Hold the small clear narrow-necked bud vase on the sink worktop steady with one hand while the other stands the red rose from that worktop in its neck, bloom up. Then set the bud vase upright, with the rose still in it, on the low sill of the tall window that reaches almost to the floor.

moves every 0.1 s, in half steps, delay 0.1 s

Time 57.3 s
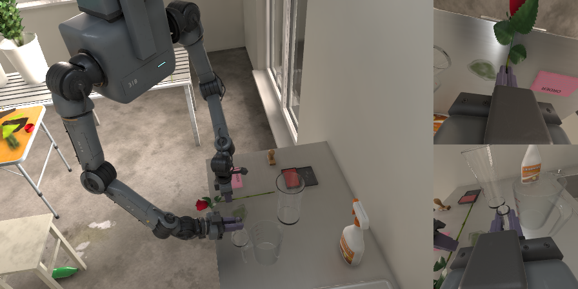C544 R500782428595526519519500402017e381713439 L487801471508599490491510599003e477715558

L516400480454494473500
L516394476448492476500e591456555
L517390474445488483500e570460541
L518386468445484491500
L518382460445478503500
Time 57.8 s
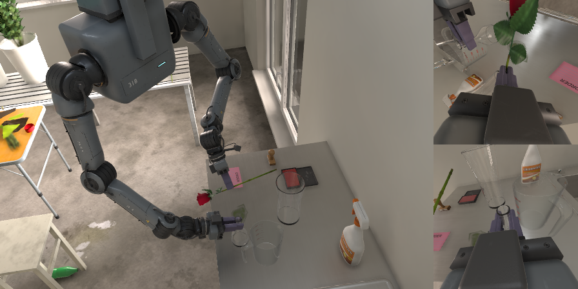C544 R500782428595526519519500402017e381713439 L491772465529581450489555583003e497706576

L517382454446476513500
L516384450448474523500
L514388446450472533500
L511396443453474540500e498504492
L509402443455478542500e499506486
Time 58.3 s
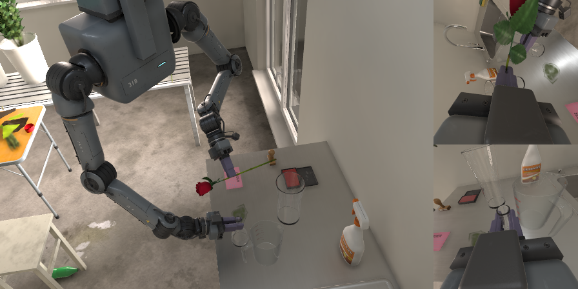C544 R500782428595526519519500402017e381713439 L495740452531557424457580542003e498704580

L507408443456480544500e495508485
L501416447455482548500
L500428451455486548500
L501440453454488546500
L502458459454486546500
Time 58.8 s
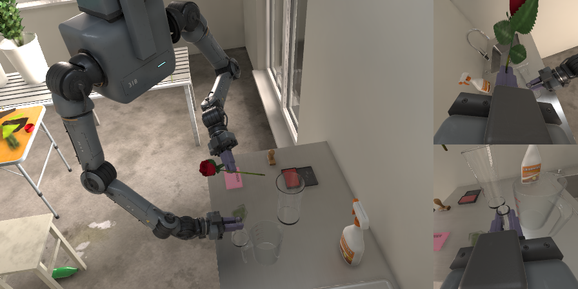C544 R500782428595526519519500402017e381713439 L496717437525533409421561500003e496706576

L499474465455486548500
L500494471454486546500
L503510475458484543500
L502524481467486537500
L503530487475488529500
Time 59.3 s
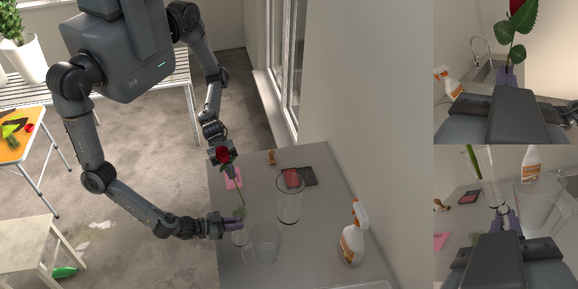C544 R500782428595526519519500402017e381713439 L496714428530506405405515471003e484712571

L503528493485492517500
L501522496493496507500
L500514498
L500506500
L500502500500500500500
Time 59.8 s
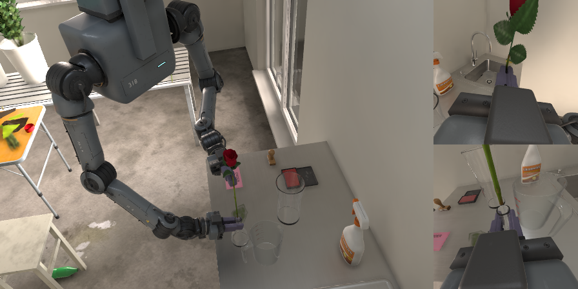C544 R500782428595526519519500402017e381713439 L496720427534500406406501466003e476714567

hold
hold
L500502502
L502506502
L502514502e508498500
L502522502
